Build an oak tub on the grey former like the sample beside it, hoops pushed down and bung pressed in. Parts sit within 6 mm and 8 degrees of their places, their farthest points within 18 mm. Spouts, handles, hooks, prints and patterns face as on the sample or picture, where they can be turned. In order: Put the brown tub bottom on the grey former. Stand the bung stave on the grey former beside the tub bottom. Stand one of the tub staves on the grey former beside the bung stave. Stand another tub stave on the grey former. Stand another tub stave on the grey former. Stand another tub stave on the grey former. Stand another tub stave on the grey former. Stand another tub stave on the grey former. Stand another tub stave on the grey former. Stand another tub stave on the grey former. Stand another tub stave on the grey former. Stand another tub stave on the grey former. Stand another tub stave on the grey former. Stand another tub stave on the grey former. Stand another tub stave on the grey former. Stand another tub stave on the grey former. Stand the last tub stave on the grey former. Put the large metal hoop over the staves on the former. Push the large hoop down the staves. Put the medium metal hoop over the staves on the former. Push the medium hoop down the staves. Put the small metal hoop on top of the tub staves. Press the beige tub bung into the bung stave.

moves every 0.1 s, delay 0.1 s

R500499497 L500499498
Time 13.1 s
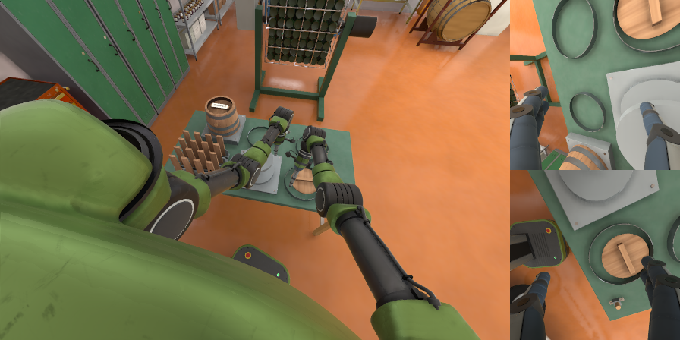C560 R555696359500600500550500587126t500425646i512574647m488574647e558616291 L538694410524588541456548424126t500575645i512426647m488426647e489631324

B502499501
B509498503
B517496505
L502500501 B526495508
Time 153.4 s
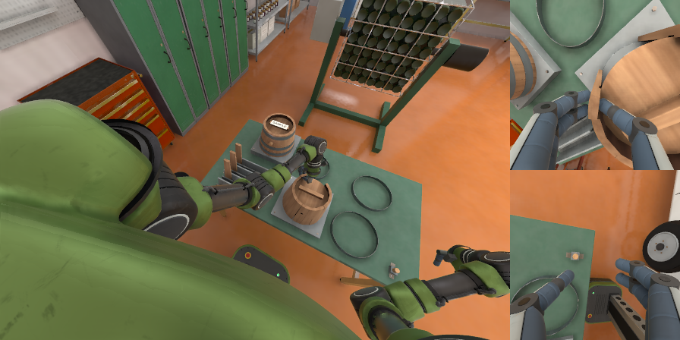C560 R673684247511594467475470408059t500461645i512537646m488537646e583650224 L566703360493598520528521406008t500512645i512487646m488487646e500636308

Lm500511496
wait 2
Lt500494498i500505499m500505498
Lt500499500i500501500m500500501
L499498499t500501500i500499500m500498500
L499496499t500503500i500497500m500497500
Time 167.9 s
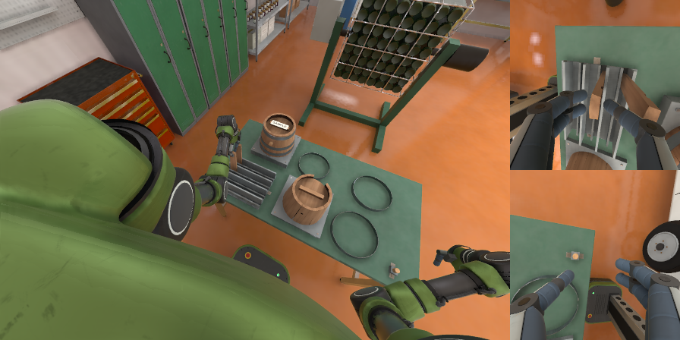C560 R674684247511594467475470408059t500461645i512537646m488537646e583650224 L467704400487596474544529585023t500521645i512481646m488480647e461645313

hold
Lt500496500i500503500m500504500
L500500500t500495500i500504500m500505500
Lt500495500m500505500
L500500500500501501500t500495500i500504500m500505500
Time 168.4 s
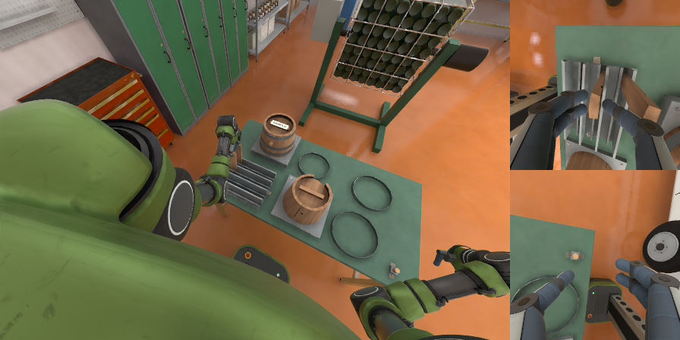C560 R674684247511594467475470408059t500461645i512537646m488537646e583650224 L467705400487596474544529585017t500517645i512483646m488484647e461645313

L500499499t500495500i500504500m500505500
Lt500496500i500504500m500505500
L500498499t500499500i500500501m500501500
L500497499t500495498i500503499m500504498
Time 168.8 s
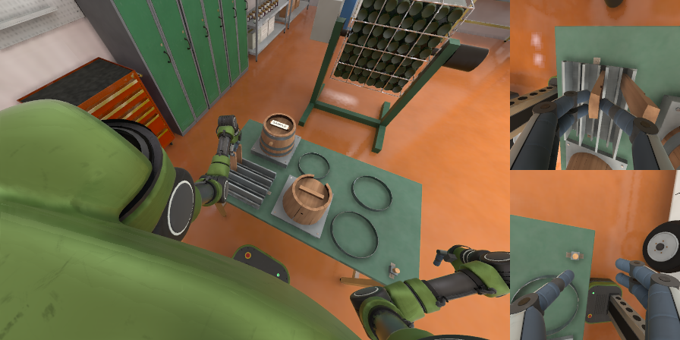C560 R674684247511594467475470408059t500461645i512537646m488537646e583650224 L467705400486596474545530584011t500514646i512486647m488487647e461645313

L502490499t500490495i500507497m500508496
L506482499t500487494i500510496m500510496
L514469496m500510496
L525459493500501500500t500488495i500510496
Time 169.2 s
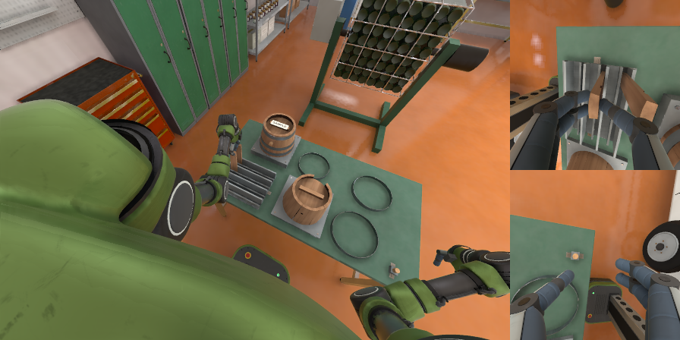C560 R674684247511594467475470408059t500461645i512537646m488537646e583650224 L468701400486596474545529584009t500513645i512487646m488487647e462645313

L542456488500510500500
L557461484499521500500
L565473482499532500500
L566484483499539500500
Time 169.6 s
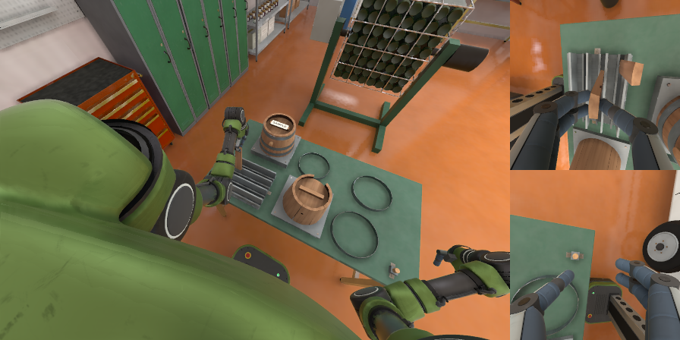C560 R674684247511594467475470408059t500461645i512537646m488537646e583650224 L483688397482596476556530577008t500513645i512487646m488488647e467645313

L564493484498544500500
L561497484498545500500
L559499484498546500500
L558500484499546499500
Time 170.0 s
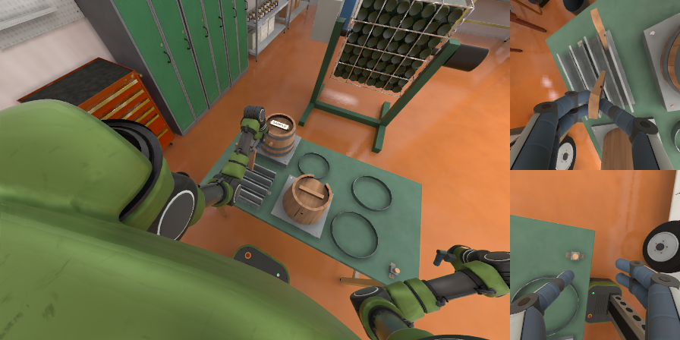C560 R673684247511594467475470408059t500461645i512537646m488537646e583650224 L503685392472595486586531541008t500513645i512487646m488488647e475643313

L558501483499546499500
L557500483499546499500
L556500483499546499500
L555500483499546499500
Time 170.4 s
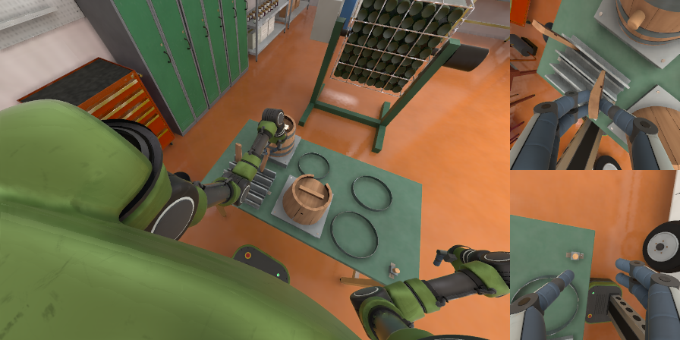C560 R673684247511594467475470408059t500461645i512537646m488537646e583650224 L520686388468595500595532498008t500513645i512487646m488488647e481642313

L555500483499546499500
L554501482499546499500
L554502482499546499500
L553503482499546499500
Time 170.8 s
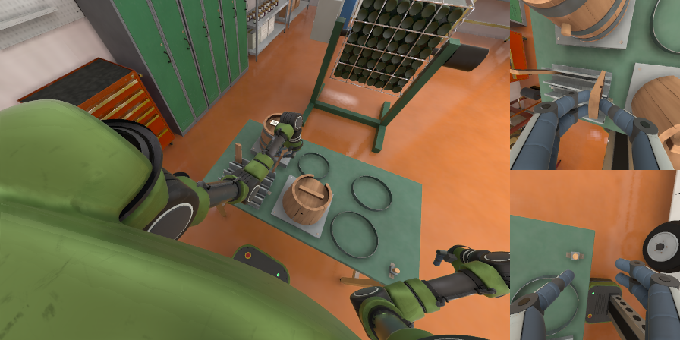C560 R673684247511594467475470408059t500461645i512537646m488537646e583650224 L541686382474595516577531445008t500513645i512487646m488488647e492637314

L553502483499546499500
L553502484499546499500
L552502483499546499500
L552502483499546499500
